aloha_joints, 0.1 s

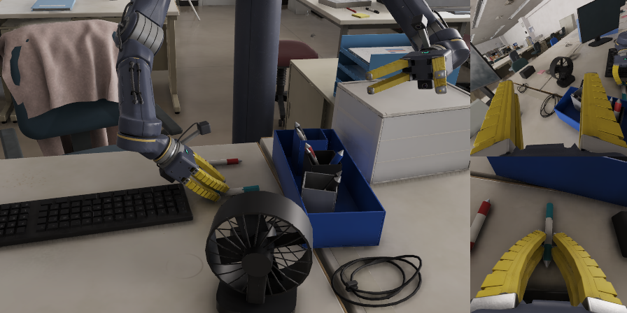R joints 48 12 -44 37 117 -96 107, 651 -78 19, -20 71 -68, 96 27 0, 11. L joints 17 40 -16 101 96 -30 130, 683 280 302, 79 -61 -7, -60 -75 -27, 110. Camera 1582 -21 614, -88 -2 -48, -4 100 2
[0.295, 0.702, -0.271, 1.769, 1.675, -0.521, 2.262, 1.00, 0.832, 0.205, -0.765, 0.640, 2.039, -1.683, 1.860, 0.10]

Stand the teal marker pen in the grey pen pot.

[0.295, 0.702, -0.271, 1.769, 1.675, -0.521, 2.262, 1.00, 0.829, 0.209, -0.767, 0.650, 2.040, -1.688, 1.868, 0.00]
